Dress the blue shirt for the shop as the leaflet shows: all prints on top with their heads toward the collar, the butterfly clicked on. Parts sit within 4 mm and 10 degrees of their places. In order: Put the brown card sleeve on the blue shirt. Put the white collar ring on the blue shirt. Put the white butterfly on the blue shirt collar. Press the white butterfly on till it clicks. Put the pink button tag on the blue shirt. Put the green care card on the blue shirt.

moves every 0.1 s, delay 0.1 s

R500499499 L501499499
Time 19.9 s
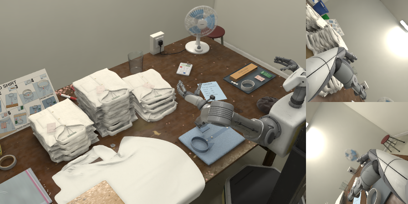C541 R722787680401489501501500600104t509490633i525612635m507613635r489613631e801860607 L560769600503484599600503497104t509510633i525388635m507387635r489387631e578726488

R500498499 L501498499
R501496499e500496500 L500495499e500496501
R501492499e499493499 L500492499e499492501
R501488499e499488499 L501488499e499488501
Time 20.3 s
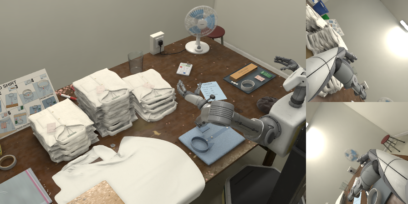C541 R722786680401489501501500600104t509490633i525612635m507613635r489613631e802859607 L560768600503484599600503497104t509510633i525388635m507387635r489387631e578725487

R500484499e500485500 L501484499e499485501
R500481499e500481500 L500480499e500481501
R501477499e500479501 L500477499e500479500
R501474499e502476503 L501475499e502477498
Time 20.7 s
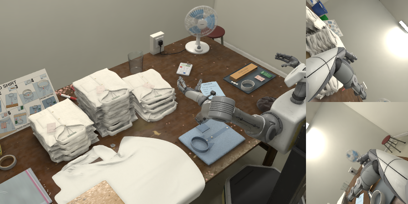C541 R722779680401489501501500600104t509490633i525612635m507613635r489613631e801853607 L560761600503484599600503497104t509510633i525388635m507387635r489387631e578719487

R500473499e503475505 L501473499e503477497
R500476499e501478502 L501476499e501478499
R501477500e500479501 L500478498e500479500
R501478500e500479500 L500478499e500479500
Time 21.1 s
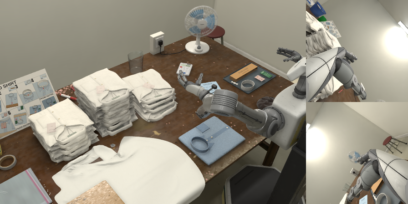C541 R722769680401489501501500600104t509490633i525612635m507613635r489613631e802843608 L560751600503485599600503497104t509510633i525388635m507387635r489387631e579709487

R501478499e500479500 L500478499e500479500
R500478499e500479500 L501478499e500479500
R500479499e499480499 L501479499e499479501
R500479499e499479499 L501478499e499479501
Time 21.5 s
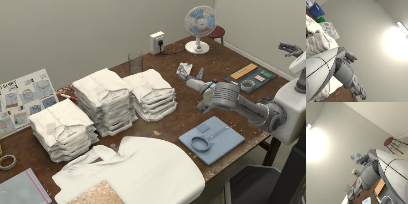C541 R722759680401489501501500600104t509490633i525612635m507613635r489613631e802833608 L560741600503485599600503497104t509510633i525388635m507387635r489387631e579700486

R501478499e500478500 L500477499e500478500
R501478499e500479500 L500478498e500478501
R501477499e500478501 L501478498e500478501
R500478499e500479500 L501478499e499479501
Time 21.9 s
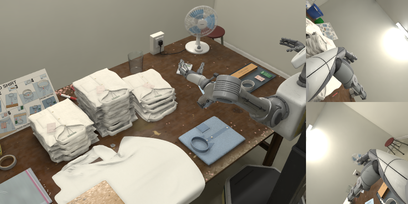C541 R722750680401489501501500600104t509490633i525612635m507613635r489613631e802824608 L560732600503485599600503497104t509510633i525388635m507387635r489387631e579690486

R500478499e500478500 L500477499e500479500
R501478499e500479500 L500478499e500479501
R501479499e499480500 L501479499e499479501
R501478499e500479500 L501478499e500479501
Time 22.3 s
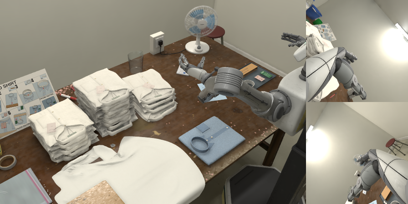C541 R722740680401489501501500600104t509490633i525612635m507613635r489613631e802815608 L560723600503485599600503497104t509510633i525388635m507387635r489387631e579681486

R500477499e500478501 L500477499e500478500
R500478498e499479500 L500478499e499479501
R500479498e499479499 L501478499e499479501
R501478499e500479500 L501478498e500479501
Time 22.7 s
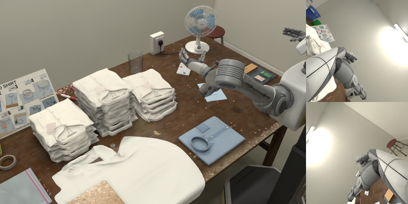C541 R722731680401489501501500600104t509490633i525612635m507613635r489613631e802806608 L560713600503484599600503497104t509510633i525388635m507387635r489387631e579672486

R501478499e500479500 L501478498e500479501
R501478499e500478501 L501478499e500479500
R501478499e500479500 L500478499e500479501
R501478499e500479500 L500478499e500479501
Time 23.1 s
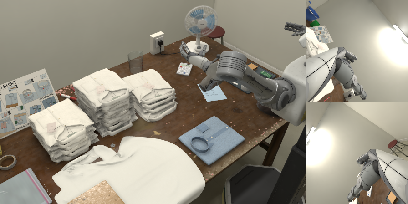C541 R722722680401489501501500600104t509490633i525612635m507613635r489613631e802797608 L560704600503485599600503497104t509510633i525388635m507387635r489387631e579663486

R500478499e500479501 L501478499e500479500
R500479499e500480500 L501479499e499480501
R501479499e499480500 L501479498e499479501
R501479499e499479500 L500478498e499479501
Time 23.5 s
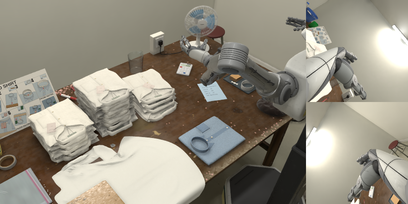C541 R722713680401489501501500600104t509490633i525612635m507613635r489613631e802788608 L560695600503484599600503497104t509510633i525388635m507387635r489387631e579654486

R501480499e499480498 L500480499e498479502
R500483499e497482496 L501483499e496480505
R500487499e497487497 L501488499e497485504
R500491499e499492499 L501491499e499491502
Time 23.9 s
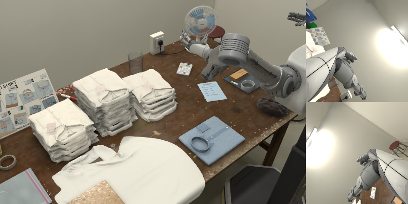C541 R722706680401489501501500600104t509490633i525612635m507613635r489613631e802779607 L560688600503485599600503497104t509510633i525388635m507387635r489387631e578645487

R501495499 Le501496500
hold
L501498499
hold
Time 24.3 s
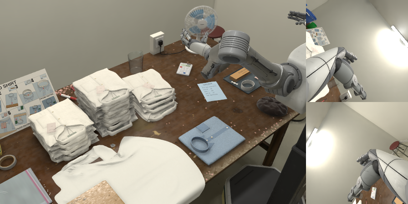C541 R722704680401489501501500600104t509490633i525612635m507613635r489613631e801777607 L560686600503485599600503497104t509510633i525388635m507387635r489387631e578643488

hold
hold
B498504505
B493516519
B487530536
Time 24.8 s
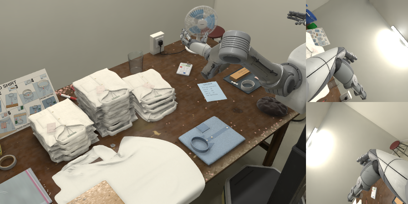C541 R721704680401489500500500600104t509490633i525612635m507613635r489613631e801777607 L559686598502485599600504498104t509510633i525388635m507387635r489387631e578642486

B481541551
B477548559
B477549561
B479545555
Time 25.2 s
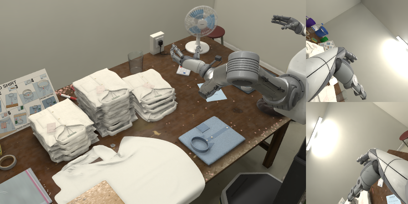C541 R689703661402489484484499599104t509490633i525612635m507613635r489613631e783777604 L542687555487484598599503514104t509510633i525388635m507387635r489387631e579643453

B484535544
B490522528
hold
hold
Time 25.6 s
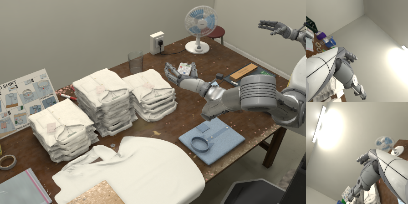C541 R669703646404489474473499596104t509490633i525612635m507613635r489613631e766777599 L535686524476484596597503524104t509510633i525388635m507387635r489387631e584642424

hold
hold
hold
hold
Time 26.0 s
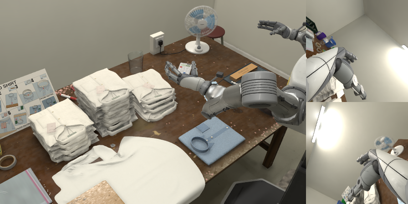C541 R670704648404489474473500596104t509490633i525612635m507613635r489613631e766777599 L535686527476485596597504525104t509510633i525388635m507387635r489387631e584642423

L501499497
hold
hold
hold
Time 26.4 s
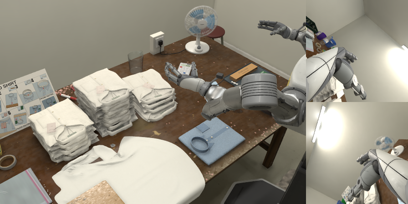C541 R670704647404489474474500596104t509490633i525612635m507613635r489613631e766777599 L535686526476484596597503524104t509510633i525388635m507387635r489387631e584643423

hold
Ri498500500m499486499r500495501
Ri495500500m498458489r499471498
Ri493500500m500441463r499437474
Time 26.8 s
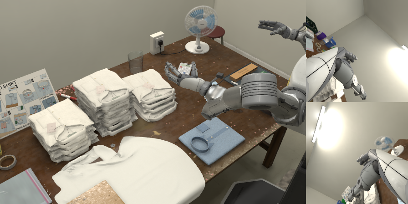C541 R670704647404489474474500596101t509490633i524612635m506602635r489609632e766777599 L535686526476484596597503524104t509510633i525388635m507387635r489387631e584643423

Ri494500499m501455449r500440447
Rm502480461r506468450
hold
Rm500499495r500498491
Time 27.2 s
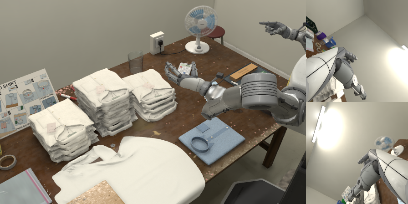C541 R670704647404489474474500596072t509490633i517608636m506547583r489543579e766777599 L535686526476485596597503524104t509510633i525388635m507387635r489387631e584643423

Rr500500494
R502496500499500502500t501505501i499500500
R506487503497499508500t501508501i499497500
R510477506494499514500t502510501i500494500
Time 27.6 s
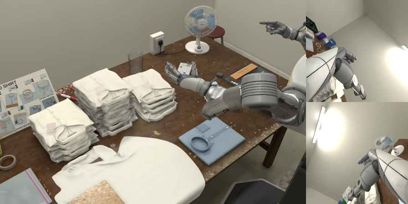C541 R670702648405486474473500596068t509493634i516607636m506547580r489543572e766777599 L535686526476484596597503524104t509510633i525388635m507387635r489387631e584643423

R514469509492498519500t501509500i500491500
R519463511491497523500t500507501i501493501m500500499r500501499
R525459513489497526500t500498499i500502499m501500500r500501500
R529458514488496528500t500499499i500501499
